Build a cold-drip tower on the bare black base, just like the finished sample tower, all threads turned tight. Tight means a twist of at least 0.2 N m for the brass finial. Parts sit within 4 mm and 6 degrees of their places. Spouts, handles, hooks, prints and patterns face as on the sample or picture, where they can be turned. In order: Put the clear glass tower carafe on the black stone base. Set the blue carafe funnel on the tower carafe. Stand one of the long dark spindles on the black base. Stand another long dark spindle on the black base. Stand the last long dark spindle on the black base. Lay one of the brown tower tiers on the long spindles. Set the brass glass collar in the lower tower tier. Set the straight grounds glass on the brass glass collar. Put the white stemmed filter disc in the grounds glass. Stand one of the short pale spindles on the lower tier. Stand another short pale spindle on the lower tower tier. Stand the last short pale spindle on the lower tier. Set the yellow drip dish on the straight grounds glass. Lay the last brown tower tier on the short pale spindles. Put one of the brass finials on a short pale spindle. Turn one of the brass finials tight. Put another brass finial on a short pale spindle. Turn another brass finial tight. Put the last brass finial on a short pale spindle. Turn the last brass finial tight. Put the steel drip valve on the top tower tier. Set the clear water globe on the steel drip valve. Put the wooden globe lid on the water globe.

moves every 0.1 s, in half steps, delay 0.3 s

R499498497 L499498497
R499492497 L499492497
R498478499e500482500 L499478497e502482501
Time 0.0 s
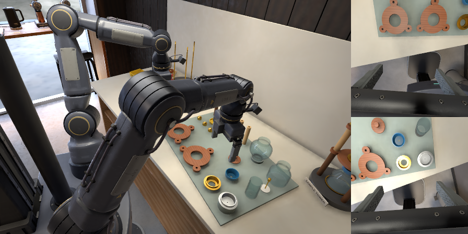C536 R543630377500600500533500405110e488551324 L487617436500600500532500405110e410544430

R498462499e502464501 L499464497e502464501
R498454499e502454501 L498456499e502454501
R499460497e501458503 L498460499e502456501
R499470497e501466503 L498468499e502464501
R499486497 L497486497
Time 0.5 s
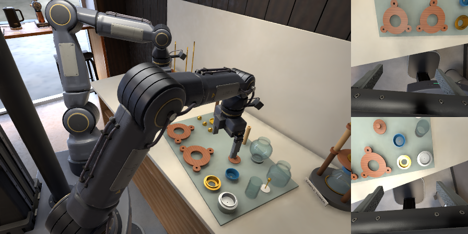C536 R542623377500600500533500405110e488545324 L487610436500600500532500405110e410538430

R499496497
hold
hold
hold
hold
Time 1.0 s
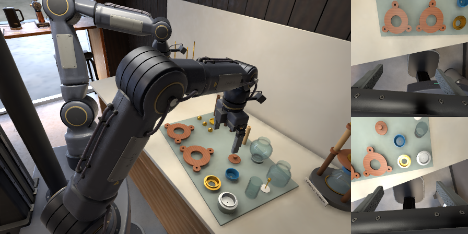C536 R543619377500600500533500405110e488541324 L486606436500600500532500405110e410533430

hold
E502499
E516496
E540491
E571484
E602477
E629471
E650466
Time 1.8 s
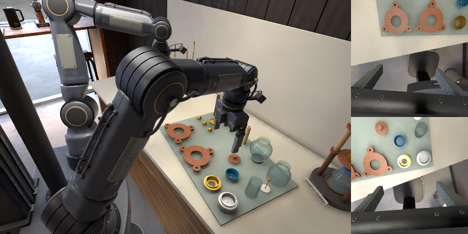C536 R543619377500600500533500405110e488541324 L486606436500600500532500405110e409533430

L498498499 E661463
E664463
E658464
E642468
E617473
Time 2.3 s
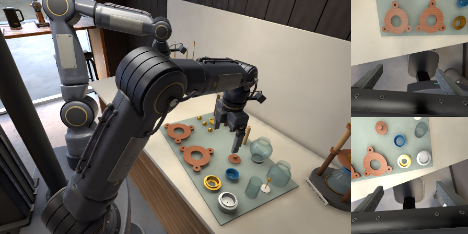C536 R543619377500600500533500405110e488541324 L487606436500600500532500405110e410533430

E587480
E553488
hold
hold
hold
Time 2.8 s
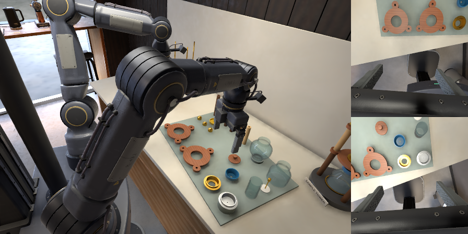C536 R543619377500600500533500405110e488541324 L487606436500600500532500405110e410533430

hold
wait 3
B499501496
B497504490
B494508481
B491511473
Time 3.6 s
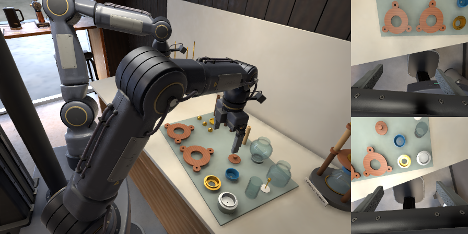C536 R543619377500600500533500405110e488541324 L487606436500600500532500405110e410533430

B488514465
B486517458
B484520450
B482522444
B480525436
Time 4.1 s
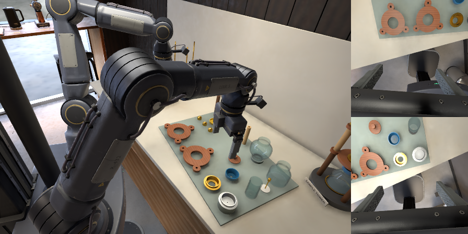C536 R539619368500600500523500403110e478541321 L489606433500600500523500403110e412533434

B479528431
B478530428
B476531423
B475532421
B475534418
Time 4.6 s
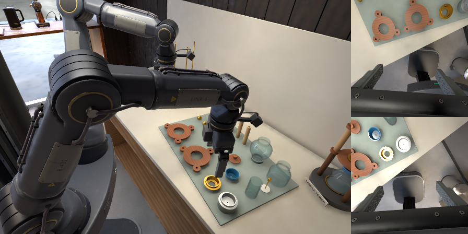C536 R527619350500600500501500400110e455541318 L492606424500600500501500400110e418533444

B474535415
B474535413
B474534416
B475534417
B474535416
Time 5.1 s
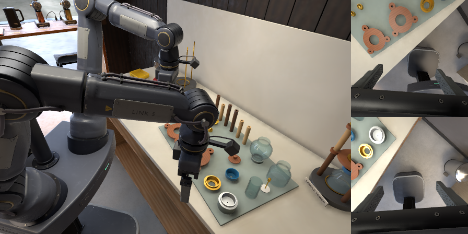C536 R505619331500600500471500404110e427541321 L494606412500600500471500404110e429533453

B475533420
B476531423
B478530426
B479528432
B481525439
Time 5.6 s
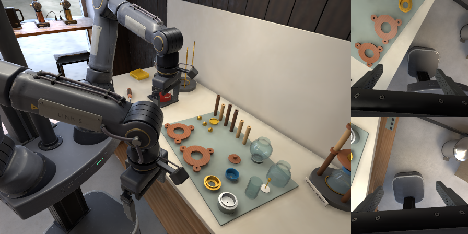C536 R478619320500600500444500417110e401541333 L492606401500600500444500417110e442533458

B482522443
B484519451
B486517457
B489514466
B492510474
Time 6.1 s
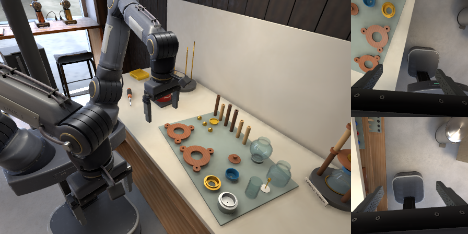C536 R457619317500600500426500432110e385541347 L489606392500600500426500433110e453533459

B494507482
B497504490
B499506497
B500517500
B500531500
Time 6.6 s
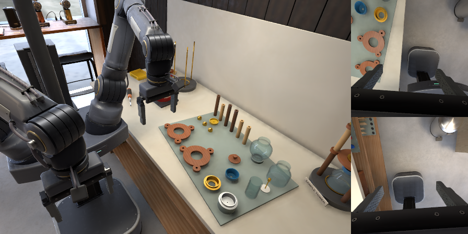C536 R447619317500600500420500440110e380541353 L486606388500600500420500441110e457533459

B500537500
B500531501
B500517500
hold
hold
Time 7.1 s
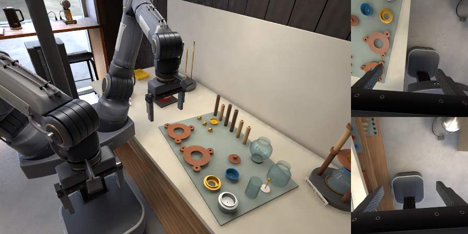C536 R457619325500600500420500440110e391541361 L497606396500600500420500441110e468533468

hold
hold
hold
hold
hold
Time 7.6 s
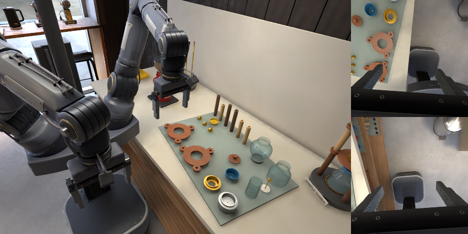C536 R458619325500600500420500441110e391541362 L498606396500600500419500441110e469533468

L507506530497484498500
L518514561494470494500
L523520576493462493500
L521522572493462493500
L522524571494462491500
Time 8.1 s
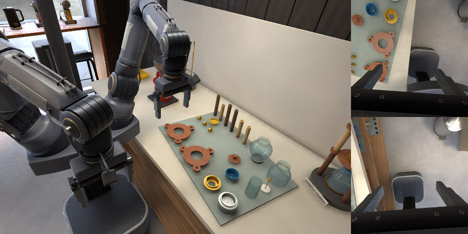C536 R458619325500600500420500441110e392541362 L500607401501600499424500435110e466533474

L523524572496462491500
L522526573496462491500
L522526573496462491500
L522526573496462491500
L522526573496462491500
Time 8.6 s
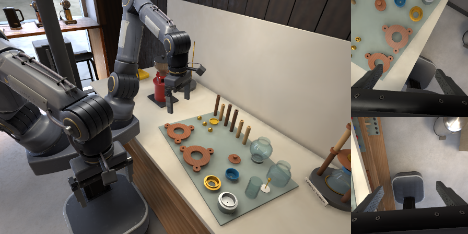C536 R458619326500600500420500441110e392541362 L506614420510599495451500413110e455535486

L522524573499464490500
L521526575499462490500
L521526575499462490500
L522526573499464490460
L522526573502464489460
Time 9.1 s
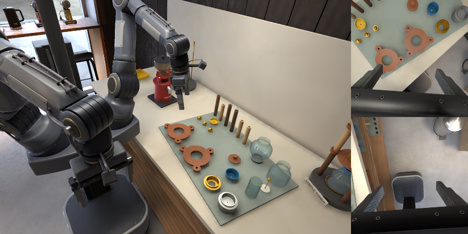C536 R458619326500600500420500441110e392541362 L513621439520598497484500401110e446536490

L522526578502462489460
L521526575502462489500
L521526575502462489460
L519526574504462490460
L520526577504462490464
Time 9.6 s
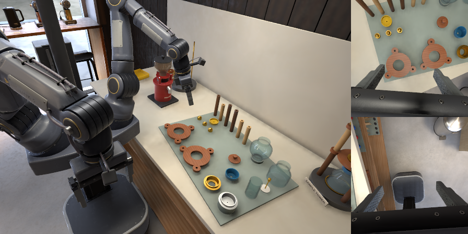C536 R458619325500600500420500441110e392541362 L519629459528596505518500402088e442535487

L520526577506462490500
L518524576506464490500
L519526578505462492500
L517526577505462492500
L517526577507462493500
